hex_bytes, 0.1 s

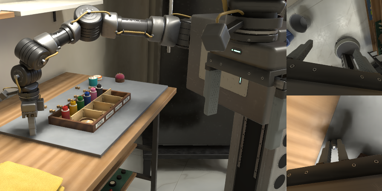R -377 519 992, 0 100 0, -26 0 97, 17. L 143 197 415, 0 100 0, -51 0 86, 110. Camera 549, 1 36 93, 100 -2 0

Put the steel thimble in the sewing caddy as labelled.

8018077E7800800800FEC800800800800800800000
